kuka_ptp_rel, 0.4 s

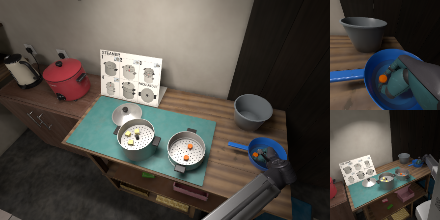R joints 18 82 282 36 -54 -12, 883 -138 21, 2 50 -87, 98 -16 -7, 5, tips 15 31 122, 15 66 123, 6 35 85, -9 31 76, -18 32 69. Torso joints 622. Base. Camera 319 -100 889, 46 45 -77, 63 -77 -7

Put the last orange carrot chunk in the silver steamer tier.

PTP_REL {A1 -0.04, A2 2.88, A3 -4.1, A4 -0.81, A5 -2.72, A6 1.30}
GRIP(0.0)
SET_thumb({thumb_x 0.5, thumb_y 2.2, thumb_z -1.3})
SET_index({index_x 1.3, index_y -3.0, index_z -1.1})
SET_middle({middle_x 1.0, middle_y -1.5, middle_z -4.2})
SET_ring({ring_x 0.2, ring_y -0.8, ring_z -2.7})
SET_little({little_x 1.1, little_y 0.0, little_z -3.6})
